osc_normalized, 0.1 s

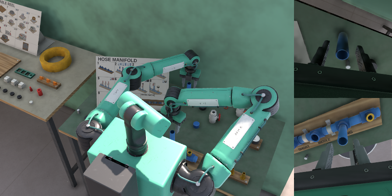R 363 3 209, 0 1 -100, -17 -99 -1, 42. L 791 106 75, 0 1 -100, 17 -99 -1, 56. Base. Camera -550 -434 1443, 59 37 -71, 49 -87 -5

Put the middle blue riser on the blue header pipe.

[0.000, 0.000, 0.000, 0.000, 0.000, 0.000, 0.24, 0.001, -0.002, -0.001, 0.000, 0.000, 0.000, 0.72, 0.000, 0.000, 0.000]
